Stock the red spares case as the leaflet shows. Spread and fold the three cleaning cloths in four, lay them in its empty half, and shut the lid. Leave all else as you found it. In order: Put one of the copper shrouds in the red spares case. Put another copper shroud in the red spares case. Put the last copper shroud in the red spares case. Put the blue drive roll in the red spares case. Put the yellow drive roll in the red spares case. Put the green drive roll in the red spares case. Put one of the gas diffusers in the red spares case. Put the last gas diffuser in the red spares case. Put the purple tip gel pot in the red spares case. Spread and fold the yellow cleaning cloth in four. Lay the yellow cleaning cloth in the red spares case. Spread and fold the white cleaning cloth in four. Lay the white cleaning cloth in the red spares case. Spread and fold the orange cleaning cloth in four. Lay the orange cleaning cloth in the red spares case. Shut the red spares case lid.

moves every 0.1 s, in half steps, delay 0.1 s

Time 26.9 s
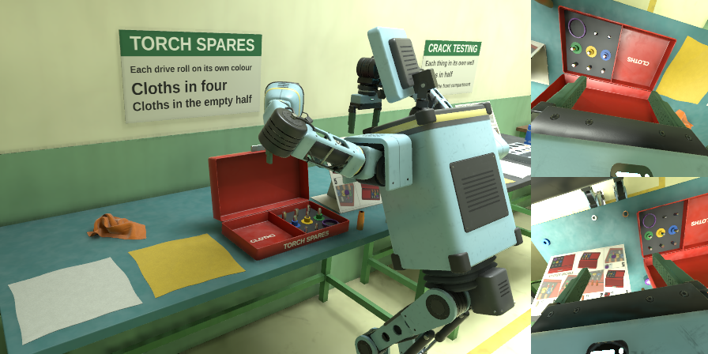C519 R592581620501600500418501443110e648540669 L522599584501600500418501442110e514558508

hold
R510502517
R528506546
R540510565
R544512569
R544510569e563518541
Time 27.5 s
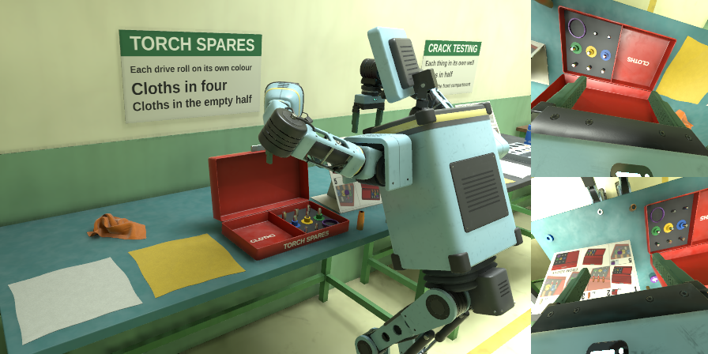C519 R597582628501600500418500443110e655543675 L522599584501600500418501442110e514558508

R542510568
R541510567501500502500
R542510568
R549510561
R558510553e572520522
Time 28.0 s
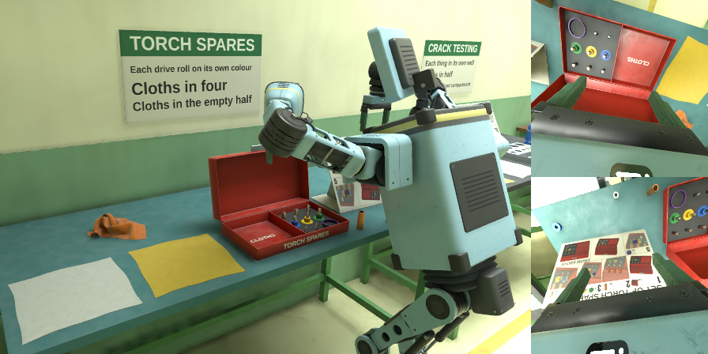C519 R610585648500600500418499443110e671549686 L522599584501600500418501442110e514558508

R564510548
R566510547
R566512547
R566512547
R566512547e577524500
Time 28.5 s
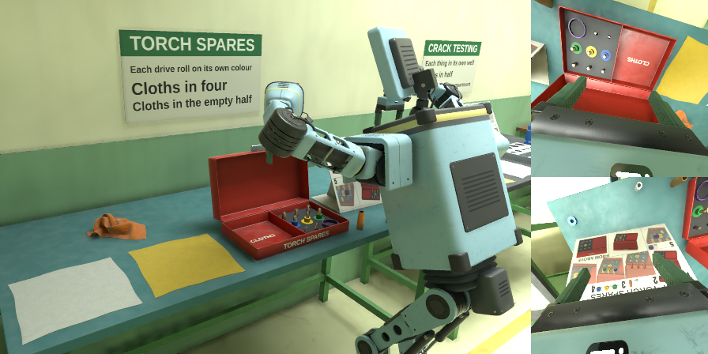C519 R627588661500600500418499443110e691557691 L522599584501600500418501442110e514558508

R566510547e582510488
R566510547e582514485
R566512547e576526486
R564510548e571530485
R564512548
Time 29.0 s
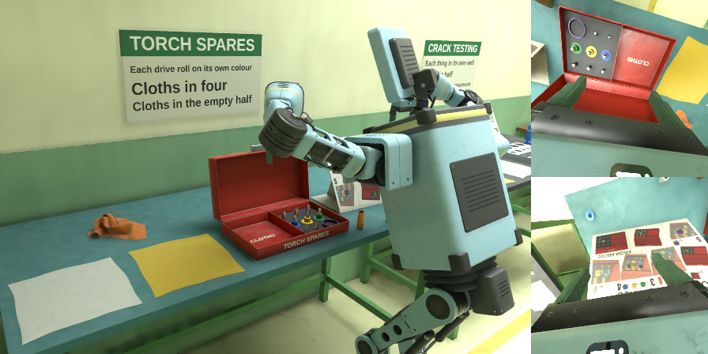C519 R643591672500600500418499443110e714563689 L522599584501600500418501442110e514558508

R566510547502500499500
R566510547
R566512547
R566512547
R549508534
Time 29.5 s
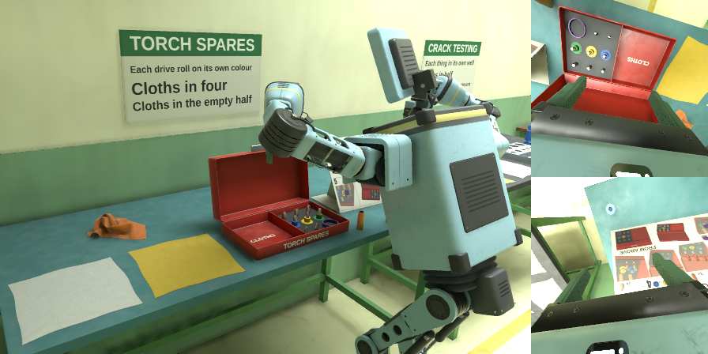C519 R661594685500600500418500443110e730573684 L522599584501600500418501442110e514558508

R521504515
hold
hold
hold
hold
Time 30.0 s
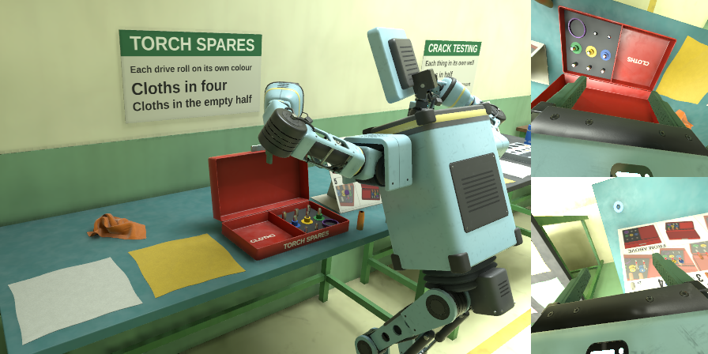C519 R667595689500600500418500443110e735576681 L522599584501600500418501442110e514558508

E497501
E479507
E448517
E416527
E396533
E396534
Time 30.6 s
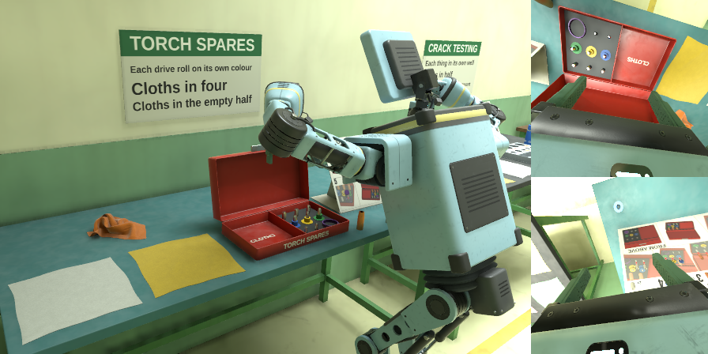C519 R667595689500600500418500443110e735576681 L522599584501600500418501442110e514558508

E416527
hold
hold
hold
hold
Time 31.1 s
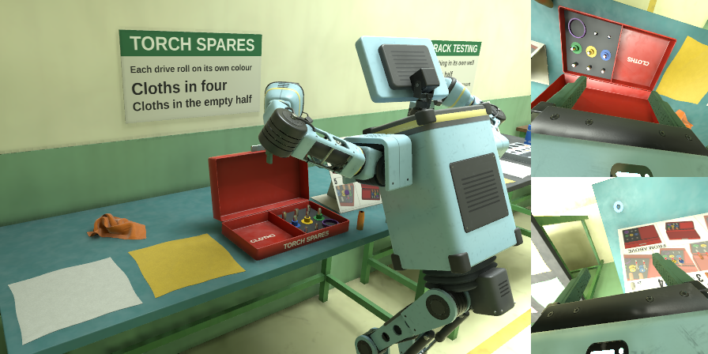C519 R667595689500600500418500443110e735576681 L522599584501600500418501442110e514558508

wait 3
E503500
E522498
E554494
E587489
E610486
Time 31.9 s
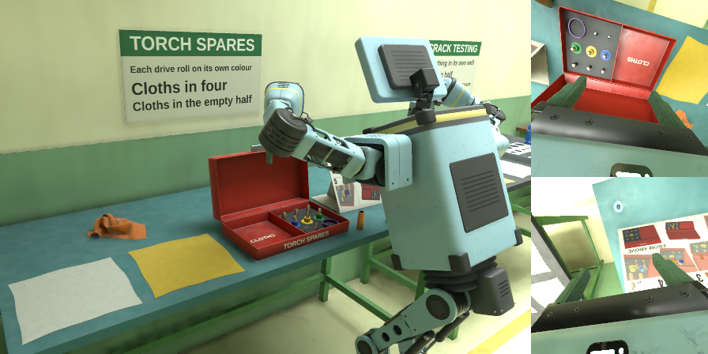C519 R667595689500600500418500443110e735576681 L522599584501600500418501442110e514558508

E617485
E604487
E575491
hold
hold
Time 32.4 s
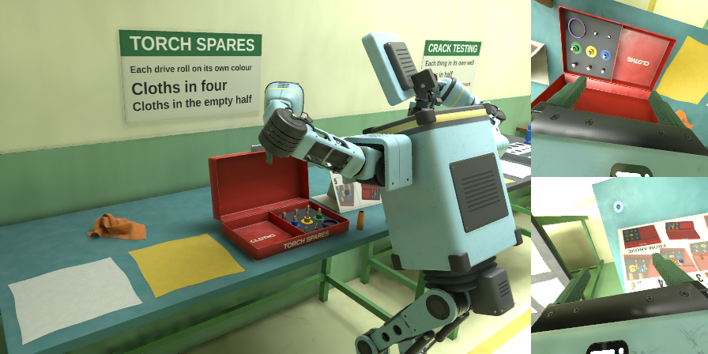C519 R667595689500600500418500443110e735576681 L522599584501600500418501442110e514558508

hold
hold
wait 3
E494508
E479532
E459565
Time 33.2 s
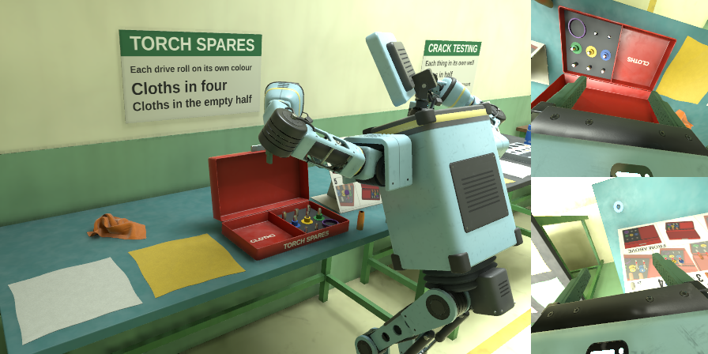C519 R667595689500600500418500443110e735576681 L522599584501600500418501442110e514558508

E442593
E435604
E442594
E460564
hold
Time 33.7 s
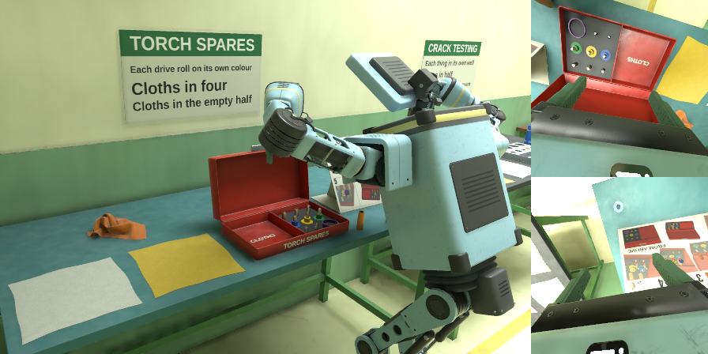C519 R667595689500600500418500443110e735576681 L522599584501600500418501442110e514558508

hold
hold
hold
hold
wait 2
R500490500e503490497 L500492500e503488497
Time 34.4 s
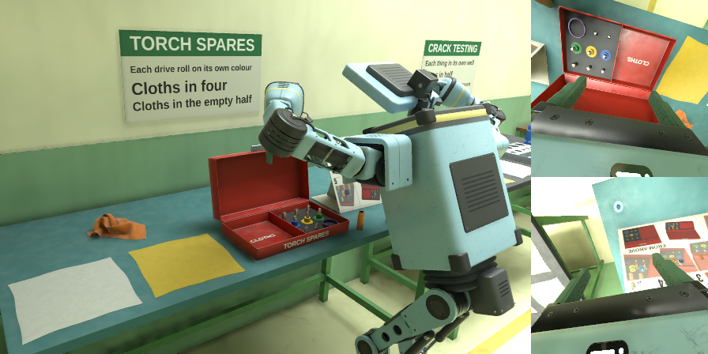C519 R667595689500600500418500443110e735576681 L522599584501600500418501442110e514558508

R501474499501500501500e503476494 L501474499501500501500e508466494
R501456499e503460494 L501456499e514444492
R503446497501500501500e499456496 L503446497501500501500e517434492
R501446499501500501500e496456496 L501446499e517434492
R500454500e500458494 L500454500501500501500e516438493
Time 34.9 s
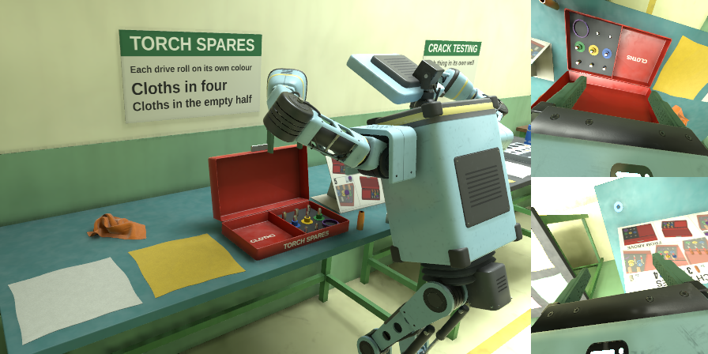C519 R668586689499600501418500443110e735568680 L522591583500600501418501442110e517548507

R500460500e500460492 L500460500e514442494
R500462497e500462492 L501462499e514442494
R501464499e501462490 L500466497e517440494
R500468500e500462489 L500466500e518438496
R497472503e499464487 L499472501499500499500e518438501
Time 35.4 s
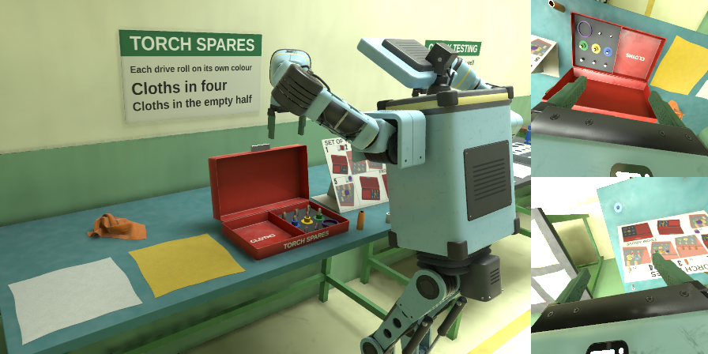C519 R668574688499600502418500443110e735557678 L522578583499600502419500442110e521531505

R496484504499500499500e500464483 L499484504e518440507
R496502507497500497500 L497502506497500497500
L496508504
R499510501
L500492500
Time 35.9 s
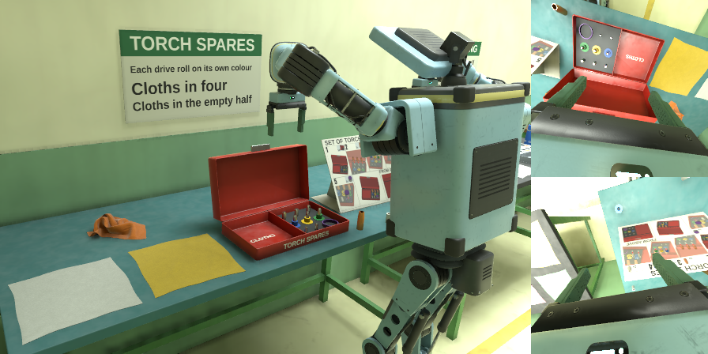C519 R667573690501600499418500443110e735551676 L522577584501600499419501442110e524520507

hold
R497498500
R466502506e476484510
R432504511e450468518
R415504511500500500500e436464521
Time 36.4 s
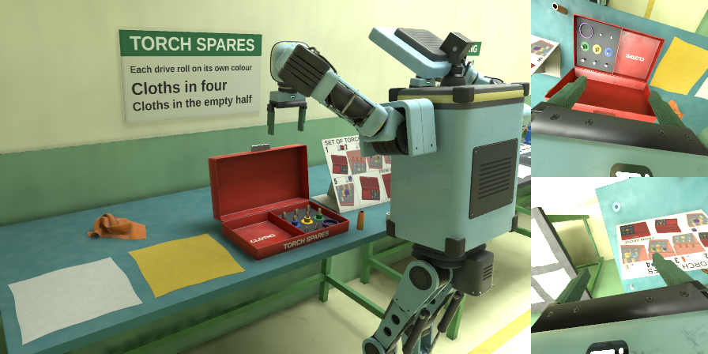C519 R663572690500600500418500443110e733550677 L522576584501600500419501442110e524520507

R412506511e432470520
R415506511e434470516
R418506511e431472513
R417506513e428480513
R417508513
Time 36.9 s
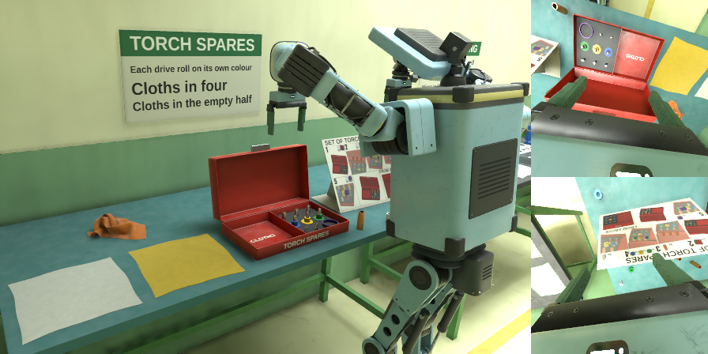C519 R640574694500600500418500443110e714541682 L522576584501600500419501442110e524520507

R417508513
R417504513
R417506513
R418508511
R417508513
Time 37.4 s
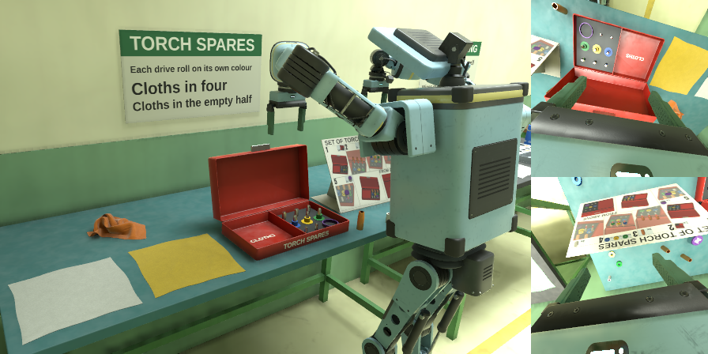C519 R617577697500600500418500443110e692539684 L522576584501600500419501442110e524520507

R415508511
R415508511
R417508513
R417508513
R424508511
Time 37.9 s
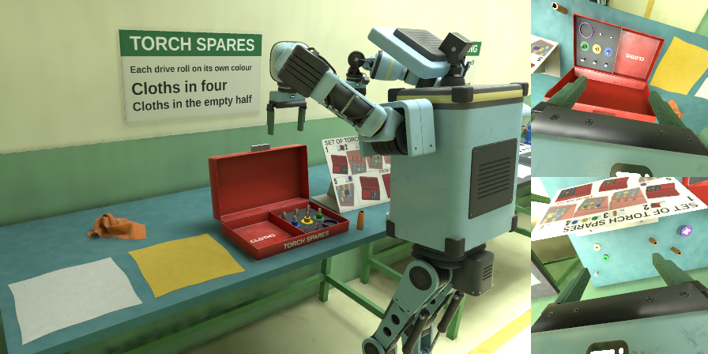C519 R594579701500600500418500443110e668540679 L522576584501600500419501442110e524520507

R450504507
hold
hold
hold
hold
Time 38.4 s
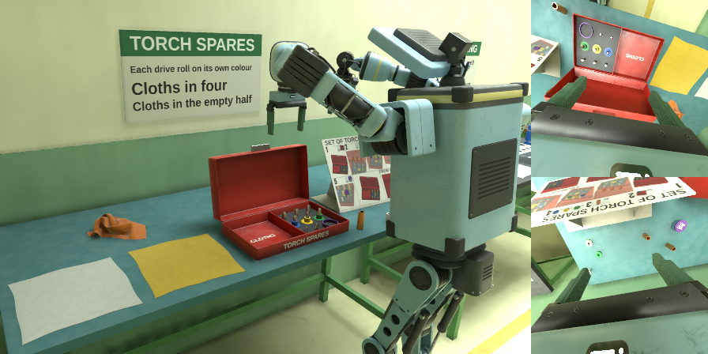C519 R586580702500600500418500443110e655541674 L522576584501600500419501442110e524521507

hold
hold
R500498500
hold
hold
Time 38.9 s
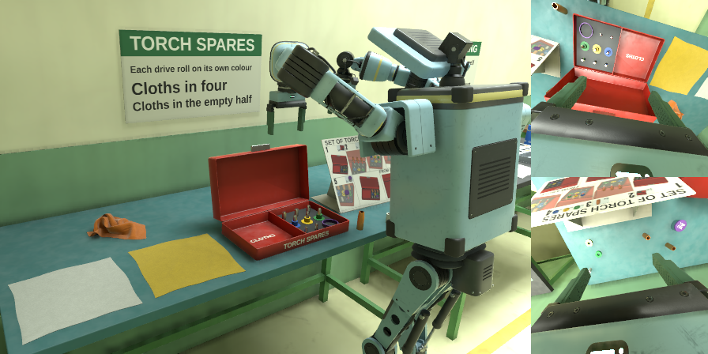C519 R586580702500600500418500443110e656541674 L522576584501600500419501442110e524521507

R499500499
hold
B496500500
B484500500
B470500500
B463500500
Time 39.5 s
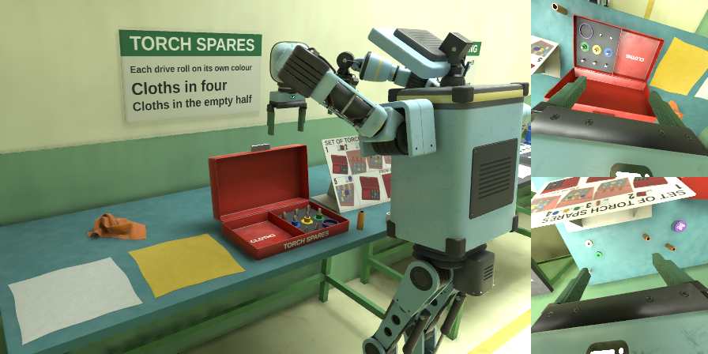C519 R586580701500600500418500443110e657541672 L522576583501600500419501442110e526521505

B467500500
B482500500
hold
hold
hold
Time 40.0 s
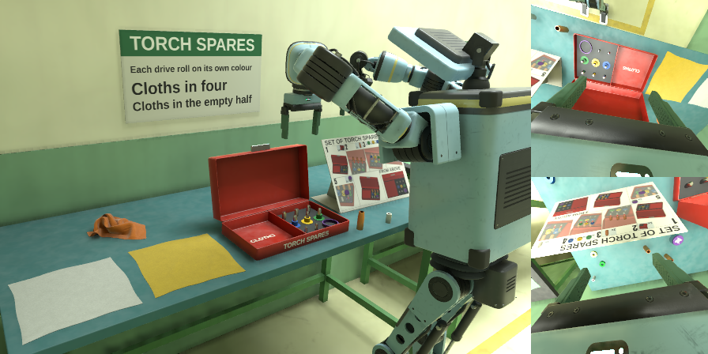C519 R595579688500600501418500443110e664540661 L531575570501600501419501442110e533520494

hold
hold
hold
hold
hold
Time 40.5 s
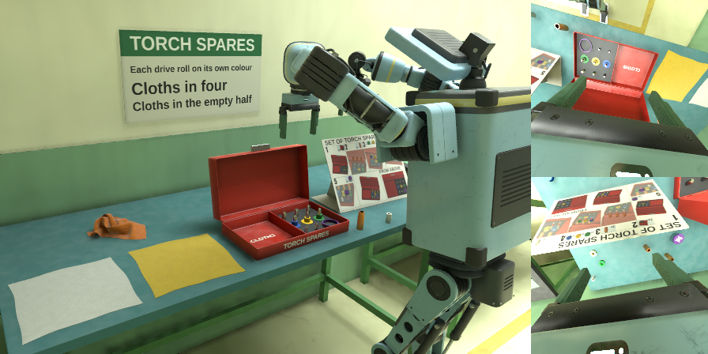C519 R594579689500600501418500443110e664540661 L531575571501600500419501442110e533520494

hold
R503498497 L504522499500488500460
L506548503500474500460
L506560506500470500460
L506558506500470500469
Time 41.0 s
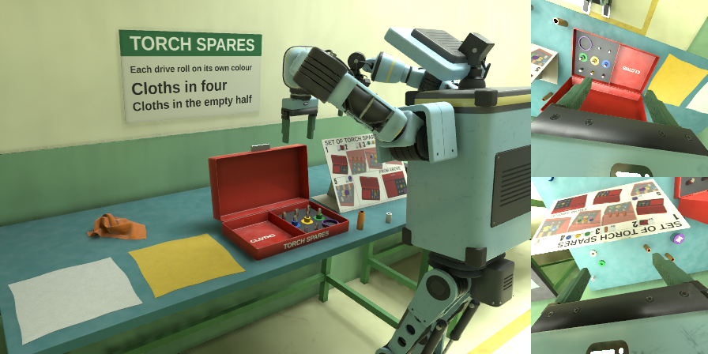C519 R594579689500600500418500443110e664541662 L531579572501600500422501437093e532521495

L506556503501470501500
L507556504501470501500
L507556504500470500500
L506556506500470500500
L506556506500470500500
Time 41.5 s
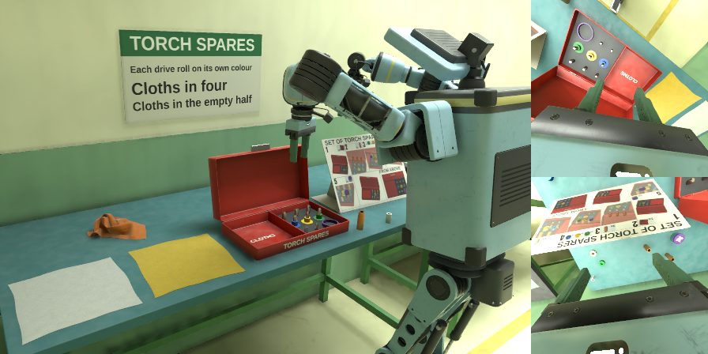C519 R594580689500600500418500443110e664541662 L533596573500600500446500416055e530522499

L504556504501470501500
L506556503501470501500
L507552504500472500500
L504532501500482500500
L501510501
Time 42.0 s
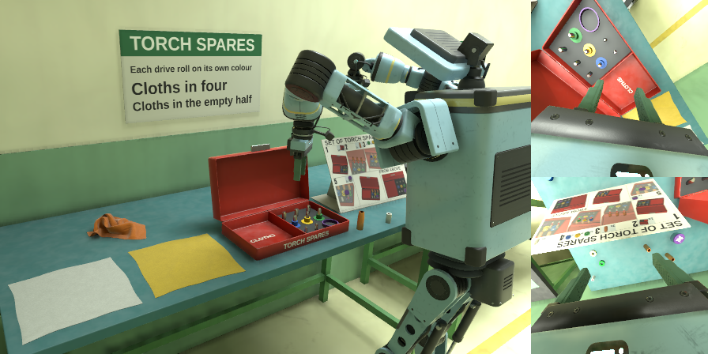C519 R594580690500600500418500443110e664541662 L534610574500600500469500405055e528523505

hold
L500500500
hold
Le489524489
Le479548482
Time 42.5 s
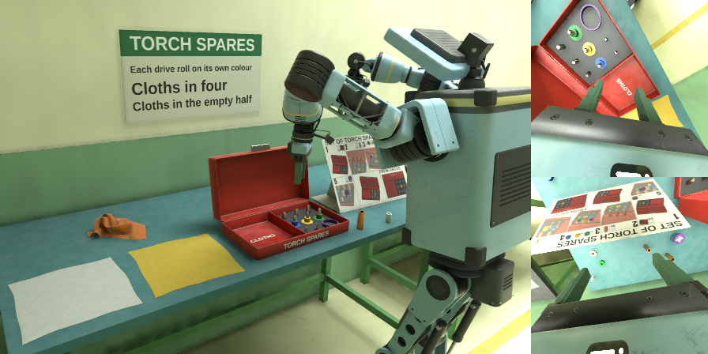C519 R594580690500600500418500443110e664541662 L534613574500600500474500403055e528523506

L499500499e476556479
L499500499500498500500e479554479
Re500502503 Le483554483
L500500500e486550489
Le490540490
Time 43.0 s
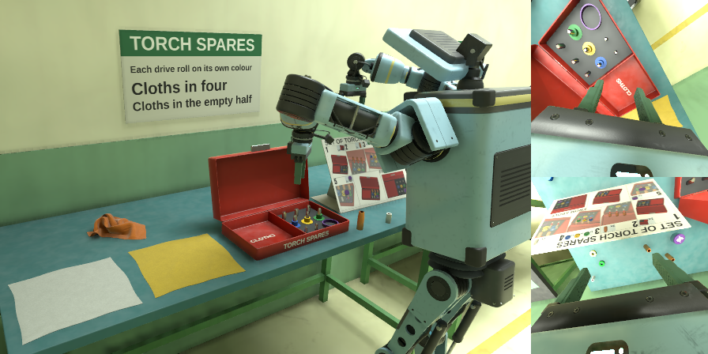C519 R594580690500600500418500443110e664541662 L535613574500600500474500403055e523537501

Le490542493
L499502499e492540494
Le493538493
R500502500 Le493538496
Le496530496
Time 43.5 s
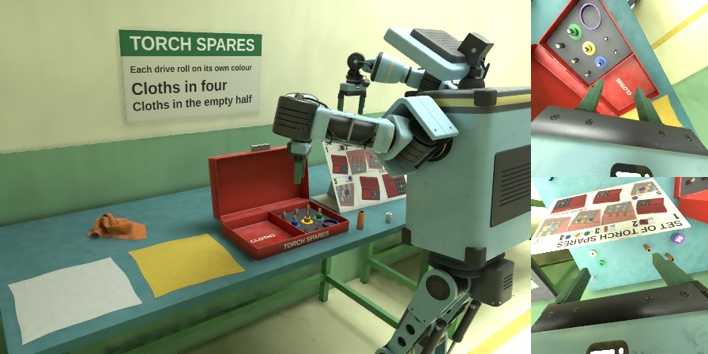C519 R594580690500600500418500443110e664541662 L534613574500600500474500403055e520548499

L500500500e496530496
Le497526497
Le496528499
L499498501
L500502497500498500500e500516500
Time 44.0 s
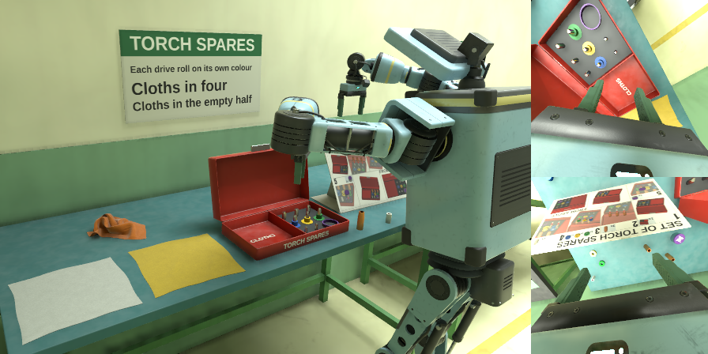C519 R594580690500600500418500443110e664541662 L534613574500600500474500404055e519556498

Le501508499
hold
hold
hold
hold
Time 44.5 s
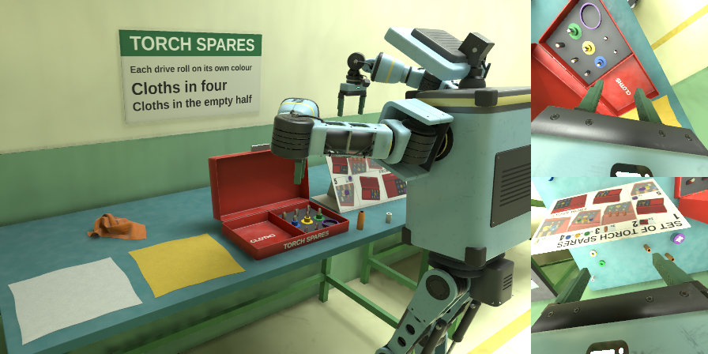C519 R594580690500600500418500443110e664541661 L534613574500600500475500403055e519558498

hold
L499500499
L496500496500496500500
L493498493499494501500
L492498492499494501500
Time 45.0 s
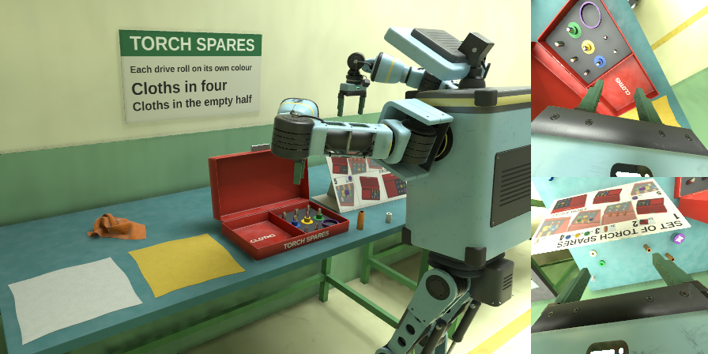C519 R594580690500600500418500443110e664541661 L534613574500600500476500403055e519558498

L490498490499492501500e503492489
L489498486500488503500e504492484
L487496484500488503500e506496483
L486498483500486500500e506500480
L484496482500484500500e507496479
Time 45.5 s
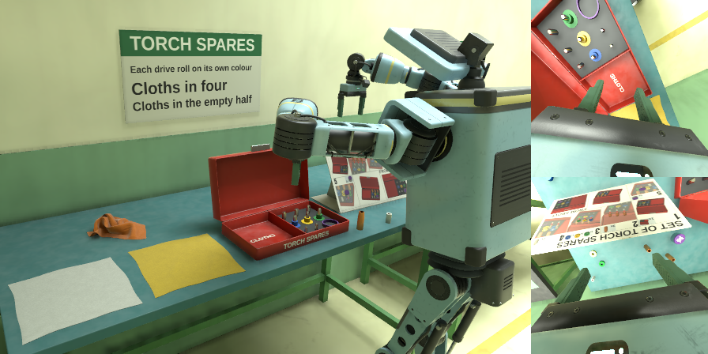C519 R594580690500600500418500443110e664541662 L531612571498600499484499401055e520557495

L486502477499482501500e507498479
L486498477500482503500e509498477
L486500477500480500500e509500477
L487502476501480499500e510506473
L487502476501478499500e510508473
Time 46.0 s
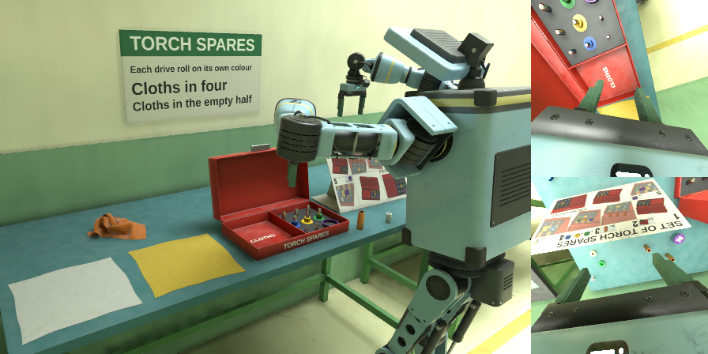C519 R594580690500600500418500443110e664541662 L527612564498600499503499400055e522556489

L489504475501476499500e510506476
L490506476501476499500
L493506479503476497500
L496510479503476494500
L499512482504476493500
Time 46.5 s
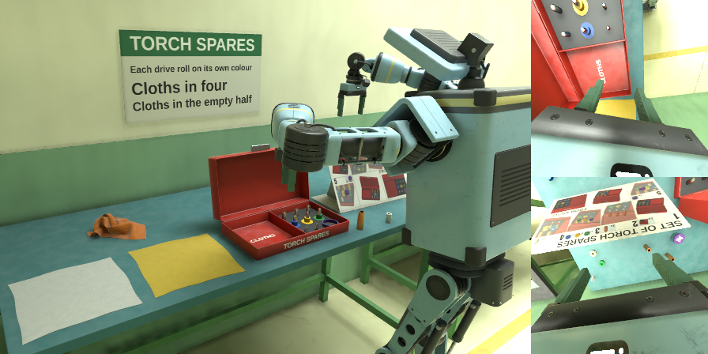C519 R594580690500600500418500443110e664541662 L524613558500600501525501403055e526560481

L503514486504476493500
L507516490504476493500
L511518494504478490500e511524486
L514520500506478489500e508526489
Re500502503 L517520506506478489500e507552496
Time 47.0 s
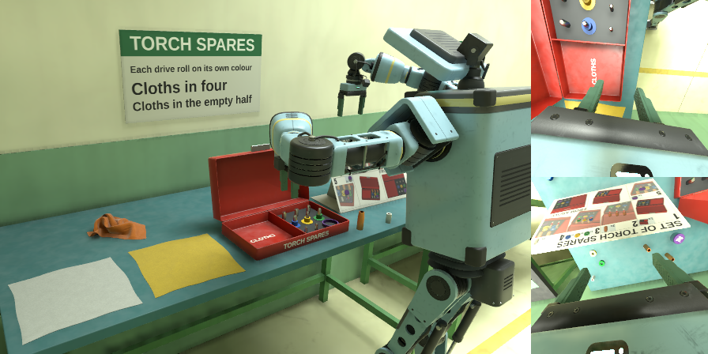C519 R594580690500600500418500443110e664541662 L526617555507600505544501410055e529566476

L520516511506480489500e507558499
L528522520506480486500e504562507
L535530530507480482500e501564516
L540528537506484480500e497560525
L538518538504488484500e497552525
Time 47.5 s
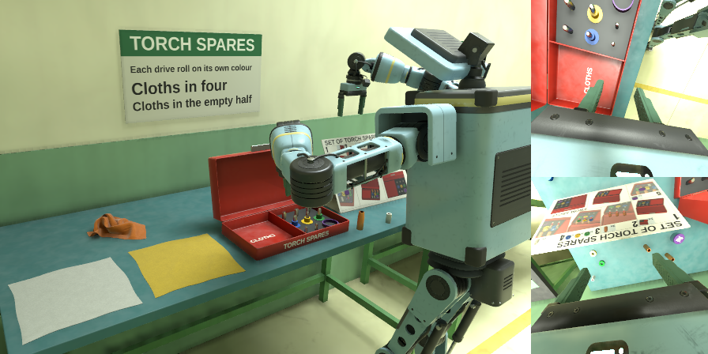C519 R594580689500600500418500443110e664541661 L532623559518598513560499420055e530578476

L538510538504490487500e497544528
L541510541504492487500e494540534
L542508545504496487500e491536540
L544504547503498489500e490532544
L545500548501498490500e490528547
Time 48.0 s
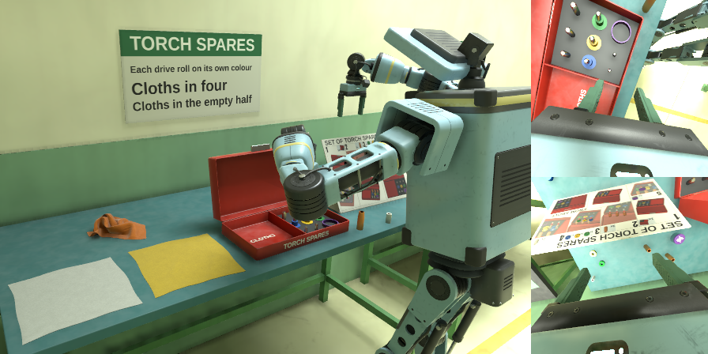C519 R594580690500600500418500443110e664541662 L543625570529594517565494425055e528590485

L548498548503500492500e490524552
L548494548501502493500e487518555
L548492545500502494500e487512558
L547490544499504496500e486504559
L547488541499506499500e487498561
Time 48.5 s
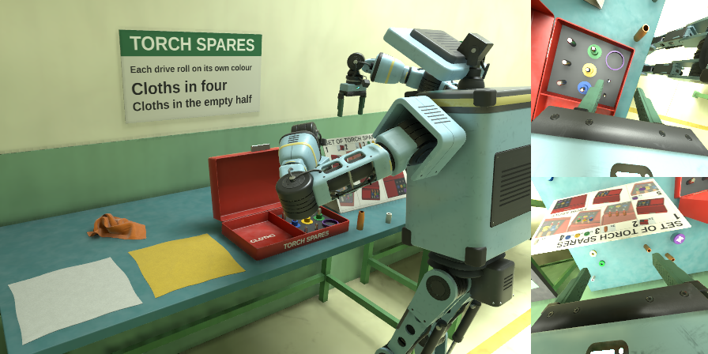C519 R594580690500600500418500443110e664541662 L556624583535592517564490424055e525596499

L545488537497506500500e489494562
L542486534497506503500e489490562
L540488531497506506500e489486559
L538488527496506507500e490480558
L535486524496504507500e491474557
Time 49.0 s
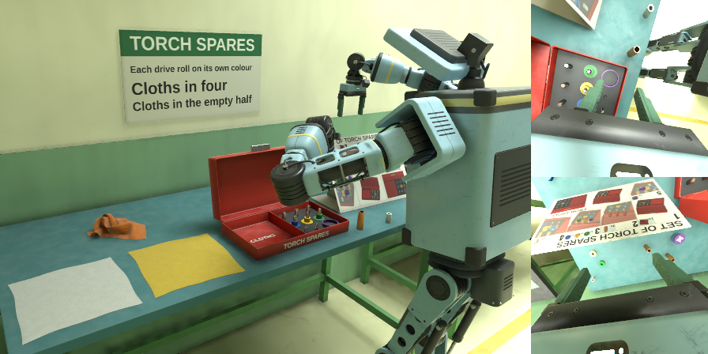C519 R594580690500600500418500443110e664541662 L567621592533594512560489421055e522594516

L533488521497504508500e493472552
L528492517496506510500e494472551
L523490514496506510500e497468548
L520490511494504511500e497466545
L517492511496502513500e499466541
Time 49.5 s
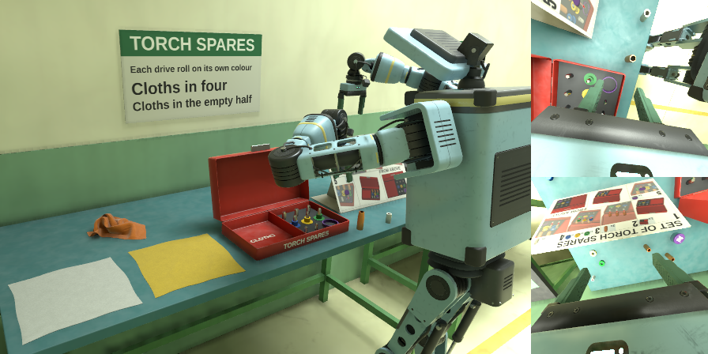C519 R594580690500600500418500443110e664541662 L575618597525597506557491419055e520587530

L514494508497502514500e500466537
L510494507496502513500e500466534
L508494506497502511500e501468530
L506496506497500511500e501470527
L503496503497500511500e501470524
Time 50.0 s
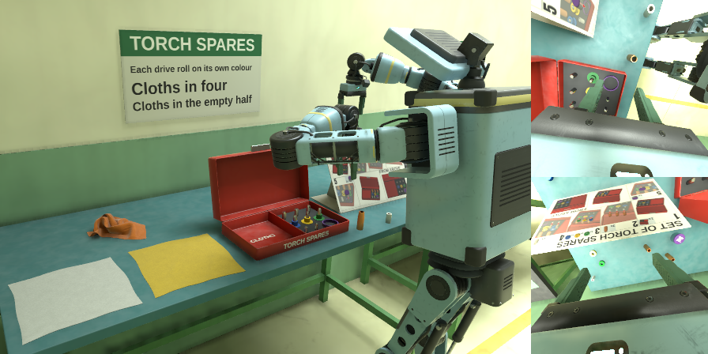C519 R594580690500600500418500443110e664541662 L578616599513599503557495418055e520577540

L501496501497500511500e503472520
L501496501499500510500
L501496501500500508500e503476514
L500500500499500507500
L499498501499500507500e503482511
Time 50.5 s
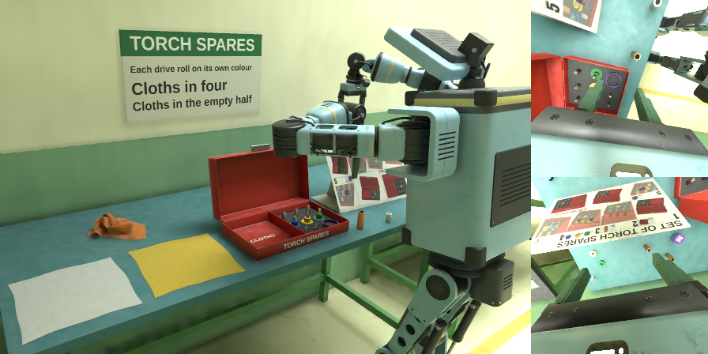C519 R594580690500600500418500443110e664541662 L578616599503600501557499418055e521570546

Le501486507
L500498500500500503500
hold
L499498501
hold
